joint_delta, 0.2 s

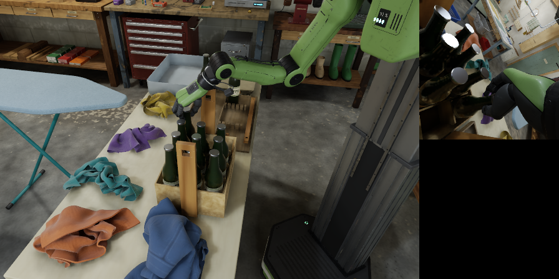R joints 12 18 98 -72 -4, 545 -324 221, 0 -34 -94, 100 0 0, 21, tips 14 28 124, 24 64 125, 6 64 125, -10 43 56. Torso joints 931. Base. Camera 814 486 773, -32 -72 -61, -92 40 1

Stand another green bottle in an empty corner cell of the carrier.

R497498493511498485t502529488i497483493m500486494r500499501 B500500500
